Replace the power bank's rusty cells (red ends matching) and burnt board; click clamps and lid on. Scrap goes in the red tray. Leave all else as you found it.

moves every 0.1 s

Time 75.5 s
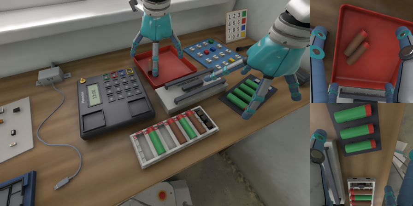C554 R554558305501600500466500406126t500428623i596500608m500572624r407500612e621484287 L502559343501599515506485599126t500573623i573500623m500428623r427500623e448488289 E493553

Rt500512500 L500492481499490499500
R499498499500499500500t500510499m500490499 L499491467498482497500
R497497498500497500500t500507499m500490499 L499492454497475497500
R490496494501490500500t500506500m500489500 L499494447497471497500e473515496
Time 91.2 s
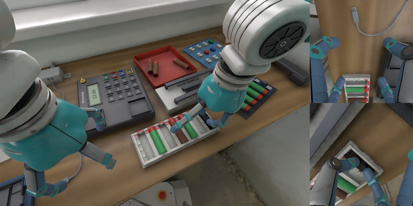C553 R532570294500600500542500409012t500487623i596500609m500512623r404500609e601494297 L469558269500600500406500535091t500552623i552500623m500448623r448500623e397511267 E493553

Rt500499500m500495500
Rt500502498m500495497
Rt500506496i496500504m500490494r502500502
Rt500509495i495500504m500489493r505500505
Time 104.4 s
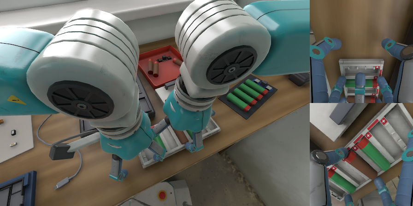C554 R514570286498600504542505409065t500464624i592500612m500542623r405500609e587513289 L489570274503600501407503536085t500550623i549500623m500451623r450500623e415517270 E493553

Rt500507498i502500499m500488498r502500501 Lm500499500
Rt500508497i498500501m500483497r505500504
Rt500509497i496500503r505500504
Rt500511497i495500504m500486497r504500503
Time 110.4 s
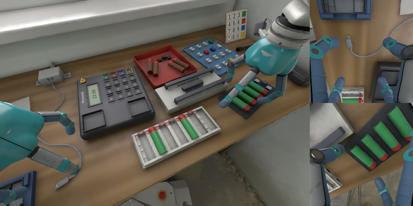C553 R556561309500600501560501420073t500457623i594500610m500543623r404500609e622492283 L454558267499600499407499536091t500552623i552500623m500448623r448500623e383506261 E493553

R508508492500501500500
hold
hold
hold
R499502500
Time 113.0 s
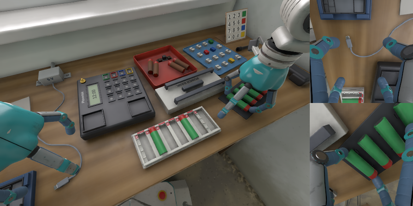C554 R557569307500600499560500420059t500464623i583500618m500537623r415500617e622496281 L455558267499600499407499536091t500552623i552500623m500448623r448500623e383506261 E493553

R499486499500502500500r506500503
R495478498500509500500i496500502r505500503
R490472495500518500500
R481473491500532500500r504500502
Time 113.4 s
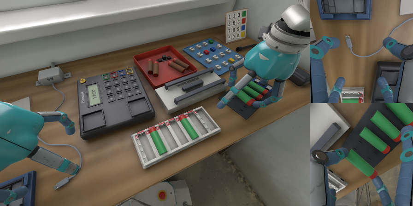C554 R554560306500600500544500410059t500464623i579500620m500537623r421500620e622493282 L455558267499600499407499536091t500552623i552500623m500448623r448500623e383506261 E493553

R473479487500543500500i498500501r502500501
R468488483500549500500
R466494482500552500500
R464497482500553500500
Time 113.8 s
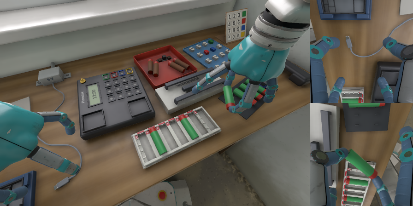C554 R540556299500600500473500404059t500464623i578500621m500537623r422500621e613502284 L455558267499600499407499536091t500552623i552500623m500448623r448500623e383506261 E493553

R464499482501552500500e464536496
R463499482501552500500e463530498
R463499481500552500500e465511510
R464498482500552501500e467495520
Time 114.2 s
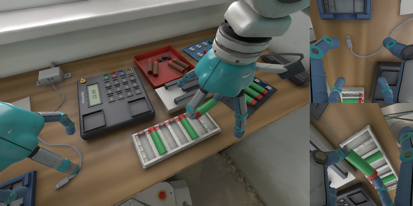C553 R525556292500600500414500449059t500464623i578500621m500537623r422500621e598513286 L455558267499600499407499536091t500552623i552500623m500448623r448500623e383506261 E493553

R464498482500553501500e466493520
R464499481500552500500e464498514
R464499481500552500500e461500510
R465501482500552501500e463500507
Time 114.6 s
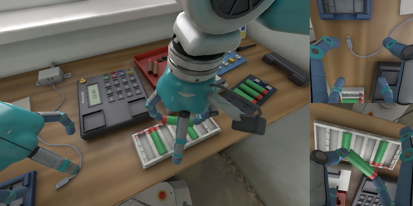C553 R509556284501600500403501523059t500464623i578500621m500537623r422500621e582511292 L455558267499600499407499536091t500552623i552500623m500448623r448500623e383506261 E493553

R466504483500553501500e464503501
R470511485501551500500e469508495
R474517487501549500500e474517486
R482518490500539501500e484520482
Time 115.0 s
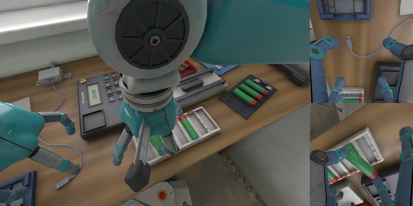C553 R497562278501600501442500582059t500464623i578500621m500537623r422500621e568515291 L455558267499600499407499536091t500552623i552500623m500448623r448500623e383506261 E493553

R489513493500527501500
R495506497500513500500
R498501498500504500500
hold
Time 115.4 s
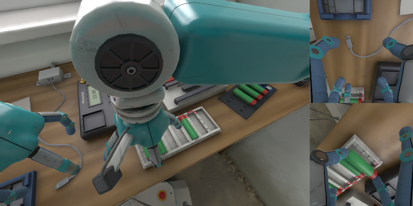C554 R495565277501600500457500591059t500464623i578500621m500537623r422500621e566519286 L455558267499600499407499536091t500552623i552500623m500448623r448500623e383506261 E493553

hold
R501500500
R501502500501501500500
R501504499
R501505499
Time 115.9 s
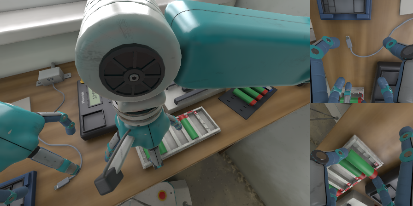C554 R495566277501600501458500591059t500464623i578500621m500537623r422500621e566520286 L455558267499600499407499536091t500552623i552500623m500448623r448500623e383506261 E493553

R500505499
R500505500
R500503500
R500502499
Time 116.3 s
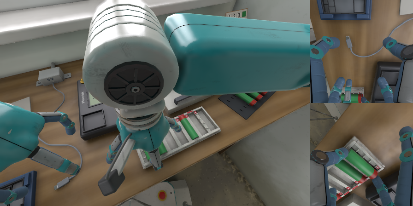C554 R495568277501600501458499591059t500464623i578500621m500537623r422500621e566520285 L455558267499600499407499536091t500552623i552500623m500448623r448500623e383506261 E493553

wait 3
Rt500505499m500493499
Rt500499500m500499500
Rt500498500m500501500
Rt500497500m500503500
Rt500496500m500504500
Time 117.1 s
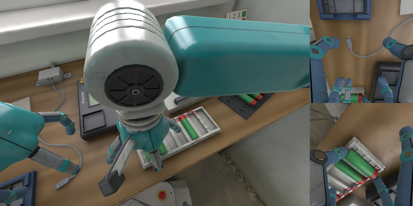C554 R495569277501600501458499591063t500462623i578500621m500539623r422500621e566520285 L455558267499600499407499536091t500552623i552500623m500448623r448500623e383506261 E493553

Rt500497500
Ri504500498m500502500r496500498
Rt500499500i511500493r489500493
Ri514500491r489500493
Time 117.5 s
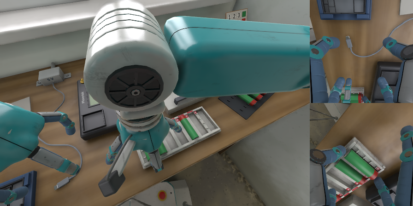C554 R495569277501600501458499591069t500459623i581500619m500541623r419500620e566520285 L455558267499600499407499536091t500552623i552500623m500448623r448500623e383506261 E493553

Ri513500491r489500493
R500497500500501501500i509500493r490500493
R500494500i506500495r493500494
R500492500t500508500m500492500r495500496
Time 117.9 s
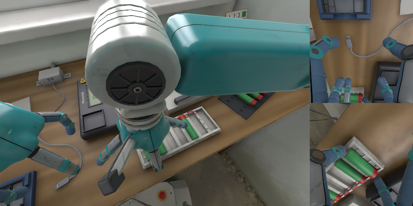C554 R495568277500600501459499591069t500459623i594500610m500541623r406500611e567520285 L455558267499600499407499536091t500552623i552500623m500448623r448500623e383506261 E493553

R500491500t500512500m500488500
R500492500t500511500m500488500
R500496500499500500500t500504499i500500501m500494499r499500499
R500500500t500503500i501500499m500498500r499500499
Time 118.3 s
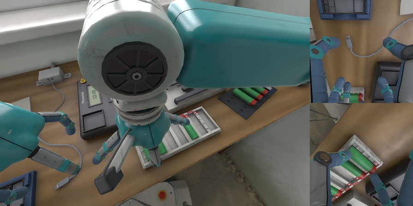C554 R495566277500600500459500591047t500470623i596500609m500530623r405500610e566520286 L455558267499600499407499536091t500552623i552500623m500448623r448500623e383506261 E493553

R500503500t500503499i499500500m500497499
R501505500t500506499i498500502m500494499r501500501
R501507499t500501500i502500498m500498500r498500498
R501509499t500503499i501500499m500495499r500500499
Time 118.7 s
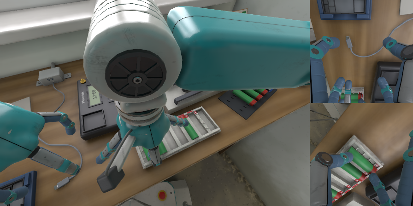C553 R495567277500600500459500591040t500474622i593500611m500527622r406500611e567520285 L455558267499600499407499536091t500552623i552500623m500448623r448500623e383506261 E493553

R500508499t500503499i499500501m500496499r502500502
R500506500i497500502r503500503
Rt500502500i497500502m500497500r503500502
R500505500501500500500
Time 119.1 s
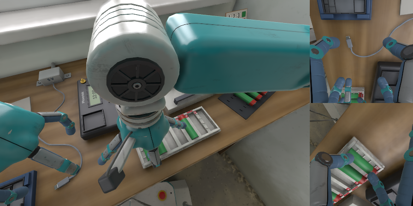C553 R495570275500600499458501591035t500475621i590500613m500524621r410500614e566522283 L455559264499600499406499535091t500552623i552500623m500448623r448500623e383507257 E493553

Rt500501501i496500503r501500501
Ri495500503
R501502501t500500501i496500502m500500501
R501497501t500497502i502500498m500504502r497500497
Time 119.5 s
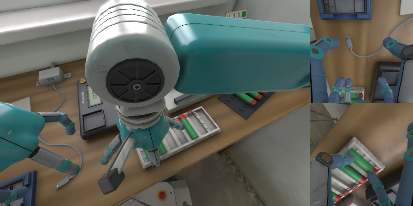C553 R495569274500600500458500591034t500476621i586500616m500523621r412500616e566522283 L455559264499600499406499535091t500552623i552500623m500448623r448500623e383507257 E493553

R504488502t500494502i509500494m500507502r496500497
R509476505501499501500t500493502m500508502e508489511
R519471510500498501500t500491501i507500495m500510501r496500496e518482518
R532474516500497500500t500485500i503500497m500516500r497500497e531475522
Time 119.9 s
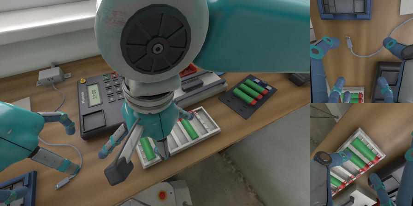C553 R498562279499600501458499591046t500470623i594500611m500529623r409500613e571516289 L455558267499600499407499536091t500552623i552500623m500448623r448500623e383506261 E493553

R542482521500496500500t500487500i502500498m500514500r497500497e543472519
R548490524500496500500r497500497e551475510
R551496525500496500500t500496500m500505500
R551499525500495499500i503500497
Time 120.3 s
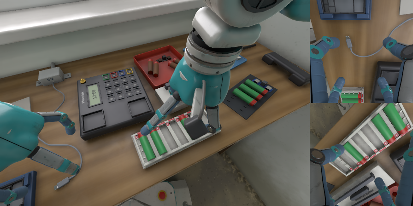C554 R519556289499600501452499588074t500456623i594500611m500543623r410500614e591506294 L455558267499600499407499536091t500552623i552500623m500448623r448500623e383506261 E493553

R551499526500495499500
R551499525500496500500
R551499525500496500500e546482482
R552500526500496500500
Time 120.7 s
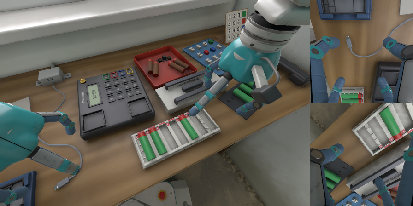C554 R541556300499600500446499584076t500455623i594500610m500544623r410500614e612497288 L455558267499600499407499536091t500552623i552500623m500448623r448500623e383506261 E493553

R550503525500496500500
R547509523500496499500
R538514519500496499500
R526515512500497500500
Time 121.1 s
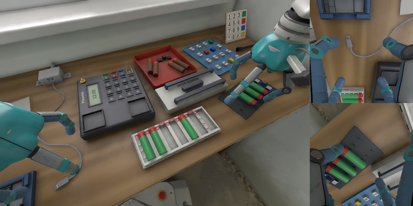C554 R560560310500600500441500581076t500455623i594500610m500544623r410500614e625490281 L455558267499600499407499536091t500552623i552500623m500448623r448500623e383506261 E493553

R515510507
R506504502
hold
hold
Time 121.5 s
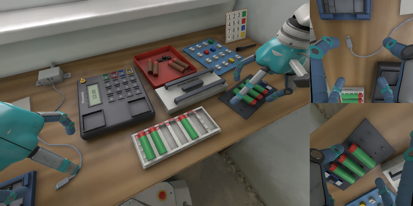C554 R564563312499600500441500580076t500455623i594500610m500544623r410500614e626490279 L454558267499600499407499536091t500552623i552500623m500448623r448500623e383506261 E493553

R499503499500499499500
R498507500
R498511500
R498513499
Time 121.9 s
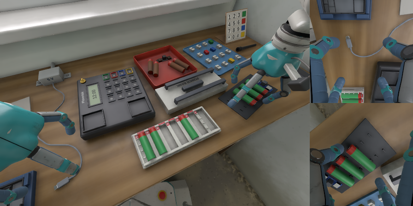C554 R563566312500600500440500580076t500455623i594500610m500544623r410500614e625492279 L455558267499600499407499536091t500552623i552500623m500448623r448500623e383506261 E493553

R499511499
R500508500
hold
R500500499
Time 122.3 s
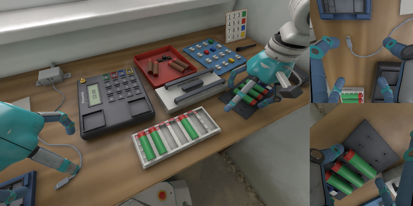C554 R563570312500600500440500580076t500455623i594500610m500544623r410500614e624494279 L455558267499600499407499536091t500552623i552500623m500448623r448500623e383506261 E493553

hold
Rt500508500i502500498m500492500r494500494
Rt500512500m500488500
R500499500t500512500m500488500
Rt500502499m500497499
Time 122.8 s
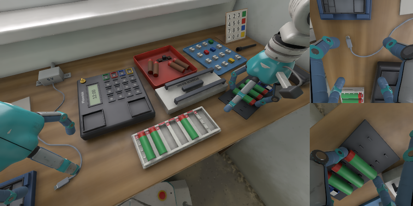C554 R563570312500600500440500580061t500463624i594500611m500537624r408500612e624494279 L455558267499600499407499536091t500552623i552500623m500448623r448500623e383506261 E493553

Rt500504498i501500499m500493498r497500497
Rt500508497i499500501m500487496r500500499
Rt500510498i496500503m500486497r503500502
Rt500510498i495500504m500486497r504500503
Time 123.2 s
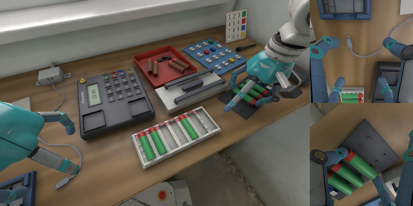C554 R563570312500600500440500580060t500463623i592500612m500537623r410500614e624495279 L455558267499600499407499536091t500552623i552500623m500448623r448500623e383506261 E493553

Rt500510498i494500504r503500502
Ri494500504r501500501
Rm500486497
R500495499i495500503r499500499
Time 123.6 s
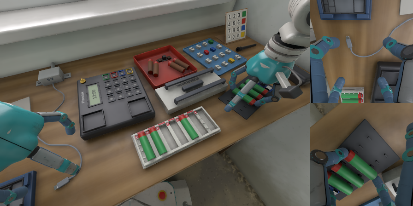C554 R563570312500600500440500580059t500464623i585500617m500537623r415500618e624495279 L455558267499600499407499536091t500552623i552500623m500448623r448500623e383506261 E493553

R500490499
R497482498500495500500i496500502
R493474496500487500500i496500502r503500502
R486472493500476500500
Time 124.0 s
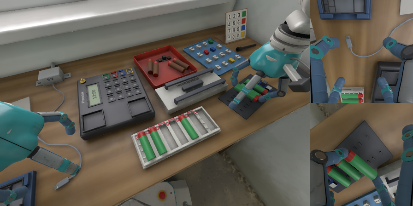C554 R562563312500600500433500574059t500464623i580500620m500537623r415500618e625491280 L455558267499600499407499536091t500552623i552500623m500448623r448500623e383506261 E493553

R477475488500463500500i497500502r504500502
R469483483500454500500i497500501r501500501
R465491481500450500500
R464496481500449500500i499500500r501500500
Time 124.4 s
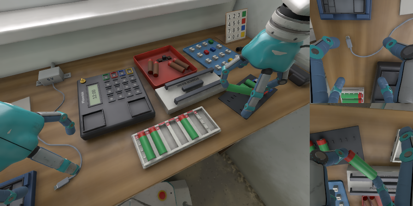C554 R550556305500600500402500520059t500464623i577500621m500537623r417500619e619489287 L455558267499600499407499536091t500552623i552500623m500448623r448500623e383506261 E493553

R463498480500449500500i498500501r499500499
R463498480500449500500
R463498480500450500500r501500501
R462499480500449500500
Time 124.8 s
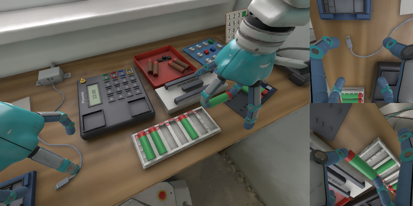C554 R534556297500600500415500448059t500464623i575500622m500537623r417500619e606490296 L455558267499600499407499536091t500552623i552500623m500448623r448500623e383506261 E493553

R463499480501449500500e460496520
R463499480501449500500r498500499
R464501480500449500500
R467507482500450500500
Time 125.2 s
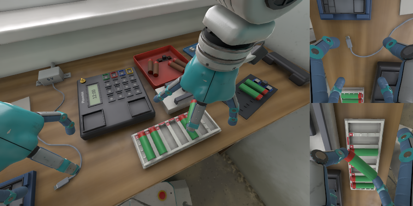C554 R518556289500600500474500403059t500464623i575500622m500537623r418500619e588489304 L455558267499600499407499536091t500552623i552500623m500448623r448500623e383506261 E493553

R471515484500451500500
R477518487500458500500
R484516491500468500500
R492510495500481500500
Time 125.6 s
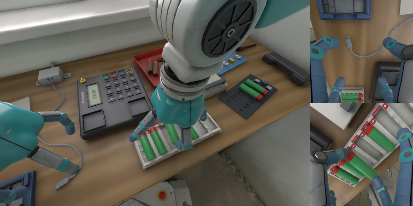C554 R508563283500600500535500406059t500464623i575500622m500537623r416500619e574490306 L455558267499600499407499536091t500552623i552500623m500448623r448500623e383506261 E493553

R497503498500492500500
R499499499
hold
hold
R501500499
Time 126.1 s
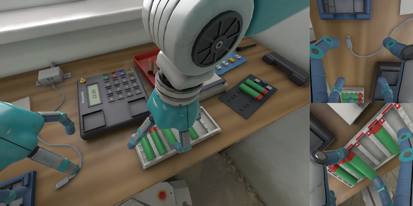C554 R507565283500600500542500409059t500464623i575500622m500537623r416500619e573490306 L455558267499600499407499536091t500552623i552500623m500448623r448500623e383506261 E493553

R502502499
R502504499
R502505499
R501505499
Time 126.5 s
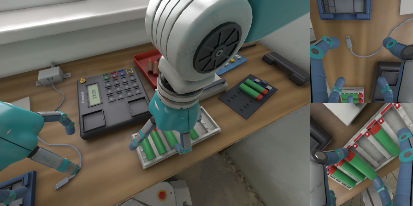C554 R508566283500600500541500409059t500464623i575500622m500537623r416500619e573491305 L455558267499600499407499536091t500552623i552500623m500448623r448500623e383506261 E493553

R501505499
R500503499
R500501500
R500500500
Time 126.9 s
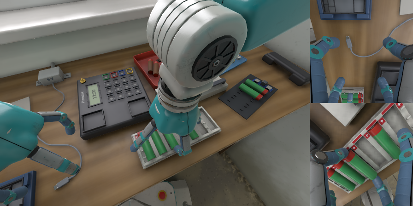C554 R508568283500600500541500409059t500464623i575500622m500537623r416500619e573492305 L455558267499600499407499536091t500552623i552500623m500448623r448500623e383506261 E493553

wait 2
Rt500505499m500493499
Rt500499500m500499500
Rt500498500m500501500
Rt500497500m500503500
Rt500497500m500504500
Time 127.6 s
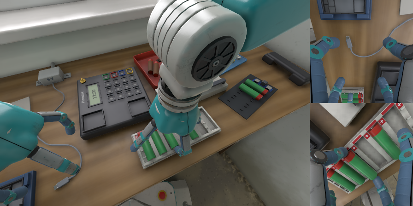C554 R508569283500600500541500409063t500462623i575500622m500538623r416500619e573492305 L455558267499600499407499536091t500552623i552500623m500448623r448500623e383506261 E493553

R500499499t500497500m500503500
Ri505500498r497500498
Ri512500494r492500494
Ri516500490r493500495
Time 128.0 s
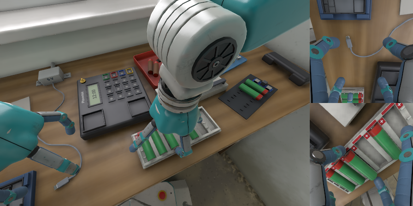C554 R508569283500600500541500409069t500459623i582500619m500541623r413500616e573492305 L455558267499600499407499536091t500552623i552500623m500448623r448500623e383506261 E493553

Rt500499500i513500491r496500497
R500497499i507500495r493500494
R500494499i505500496r494500494
R500492499t500508500i508500493m500492500r494500494
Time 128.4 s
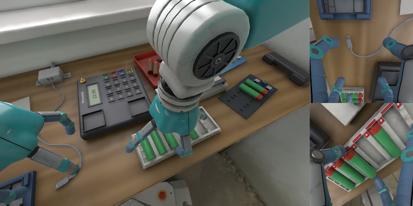C554 R508567283500600500541500409069t500459623i590500614m500541623r407500611e573491305 L455558267499600499407499536091t500552623i552500623m500448623r448500623e383506261 E493553

R500491499t500512500m500488500
R499492499t500512500m500488500r497500498
Rt500503499i503500497m500495499r499500500
R500500499t500502500i503500497m500498500
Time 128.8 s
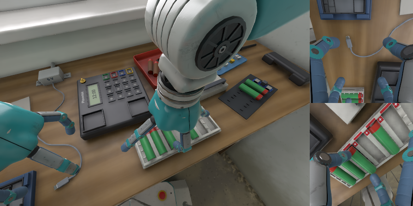C554 R508565282500600500541500409048t500469623i593500612m500530623r403500608e573490305 L455558267499600499407499536091t500552623i552500623m500448623r448500623e383506261 E493553

R501503499t500502500m500497499
R500506499t500505499i501500499m500493498r503500503
R500508499t500500501i504500496m500499500r500500499
R501508499t500503499i503500498m500495499r501500501
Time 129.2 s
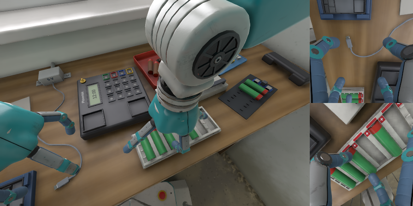C553 R508568282499600500541500409041t500472622i592500612m500526621r405500610e573491305 L455558267499600499407499536091t500552623i552500623m500448623r448500623e383506261 E493553

R501508500i501500499m500496500r502500502
R501506500t500503499i499500501r505500504
R501505499i497500502
Ri496500503r504500503
Rr505500503
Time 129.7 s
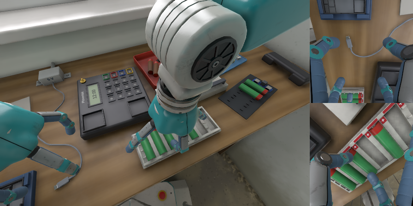C553 R507568283499600501541501409036t500474621i590500614m500523621r410500614e573492305 L455558267499600499407499536091t500552623i552500623m500448623r448500623e383506261 E493553

Ri496500503r505500504
R501502499i497500502m500500501r503500502
R501498499t500498501i502500498m500503502r497500498
R504489500t500495501i507500494m500508502r493500494
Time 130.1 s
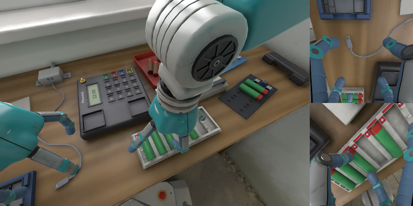C554 R508568282500600500541500409038t500473622i588500615m500524622r414500617e573492305 L455558267499600499407499536091t500552623i552500623m500448623r448500623e383506261 E493553

R508477503500499500500t500494502i509500493m500509502r490500492
R516472509500498500500t500491501m500511501
R527474515500497500500t500485501m500516501r494500495
R537480520500496500500r497500497
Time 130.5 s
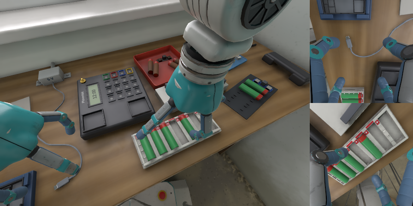C554 R517557287499600500544500410064t500461623i596500609m500538624r405500610e581483307 L455558267499600499407499536091t500552623i552500623m500448623r448500623e383506261 E493553

R544489523500496500500m500510500
R547496525500496500500r499500499
R547499526500496499500
R547499526500495499500
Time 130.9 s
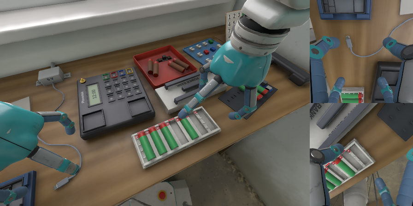C554 R536556298500600500550500413076t500455624i596500608m500545623r404500608e601474303 L455558267499600499407499536091t500552623i552500623m500448623r448500623e383506261 E493553

R548499527500495500500
R548499526500496500500
R547499525500496500500
R546503525500496499500
